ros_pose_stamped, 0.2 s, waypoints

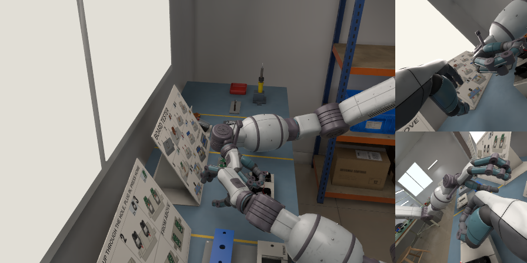R 669 43 878, -88 32 -35, 34 94 0, 0, tips 24 47 133, 28 66 136, 8 55 84. L 829 119 889, 59 -40 -70, -40 61 -68, 57, tips 21 -19 153, 30 -97 155, 5 -97 154. Base. Camera 709 1095 1660, 15 -86 -49, -99 -17 0
right_pose: {position: {x: 0.6689, y: 0.0434, z: 0.8784}, orientation: {x: -0.140, y: -0.809, z: -0.097, w: 0.563}}
right_gripper: {position: 0.0000}
right_thumb: {thumb_x: 0.0238, thumb_y: 0.0466, thumb_z: 0.1334}
right_index: {index_x: 0.0276, index_y: 0.0659, index_z: 0.1360}
right_middle: {middle_x: 0.0084, middle_y: 0.0547, middle_z: 0.0842}
left_pose: {position: {x: 0.8293, y: 0.1195, z: 0.8888}, orientation: {x: -0.315, y: 0.867, z: -0.312, w: 0.227}}
left_gripper: {position: 0.0571}
left_thumb: {thumb_x: 0.0212, thumb_y: -0.0193, thumb_z: 0.1531}
left_index: {index_x: 0.0300, index_y: -0.0970, index_z: 0.1547}
left_middle: {middle_x: 0.0055, middle_y: -0.0966, middle_z: 0.1543}
base: {forward: 0.0000, left: 0.0000, turn_left: 0.000}

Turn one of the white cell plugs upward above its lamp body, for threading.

right_pose: {position: {x: 0.6693, y: 0.0433, z: 0.8783}, orientation: {x: -0.141, y: -0.811, z: -0.097, w: 0.559}}
right_gripper: {position: 0.0010}
right_thumb: {thumb_x: 0.0245, thumb_y: 0.0451, thumb_z: 0.1335}
right_index: {index_x: 0.0276, index_y: 0.0685, index_z: 0.1360}
right_middle: {middle_x: 0.0083, middle_y: 0.0540, middle_z: 0.0847}
left_pose: {position: {x: 0.8301, y: 0.1195, z: 0.8896}, orientation: {x: -0.311, y: 0.870, z: -0.311, w: 0.224}}
left_thumb: {thumb_x: 0.0212, thumb_y: -0.0194, thumb_z: 0.1531}
left_index: {index_x: 0.0300, index_y: -0.0969, index_z: 0.1547}
left_middle: {middle_x: 0.0055, middle_y: -0.0969, middle_z: 0.1549}
base: {forward: -0.0003, left: 0.0004, turn_left: 0.000}
